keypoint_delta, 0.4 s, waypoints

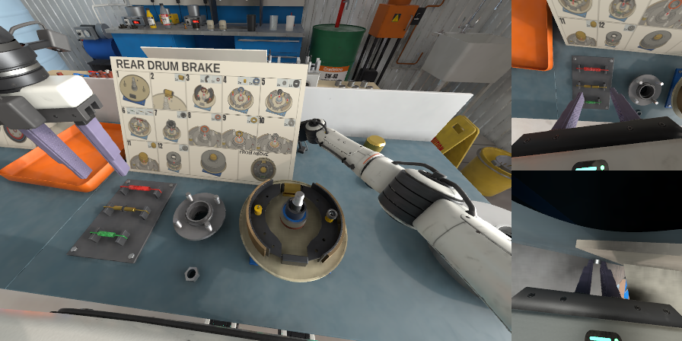R -18 391 576, -80 34 50, -53 1 -85, 17. L -308 249 235, 0 100 0, 100 0 10, 64. Base. Head 6 47. Camera 407, 0 73 68, 100 0 0

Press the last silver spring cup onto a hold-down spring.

R634469466491501485510501514 L500500500 B500500500
